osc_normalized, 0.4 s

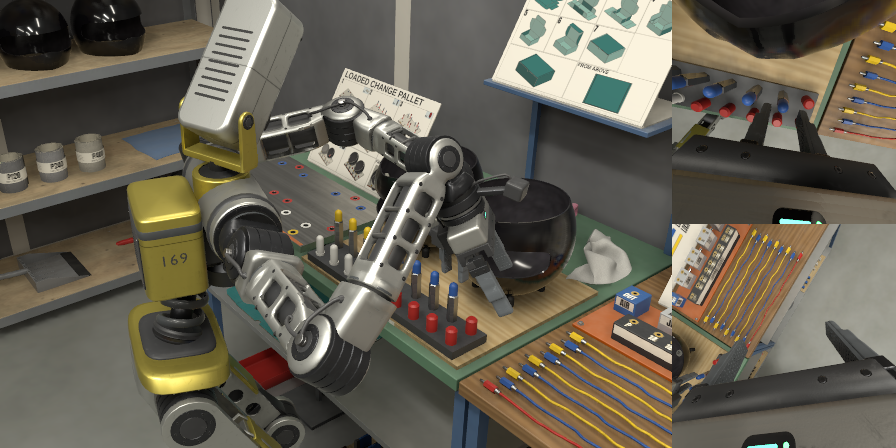R 338 -475 365, 43 -25 -87, -50 -86 0, 110. L 466 -104 146, 10 3 -99, 30 -96 0, 36. Base. Camera -184 -1278 954, 29 84 -47, 94 -33 -2

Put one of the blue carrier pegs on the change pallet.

[0.000, 0.000, 0.000, 0.000, 0.000, 0.000, -1.00, 0.001, 0.006, -0.133, 0.000, 0.000, 0.000, 0.35, 0.000, 0.000, 0.000]
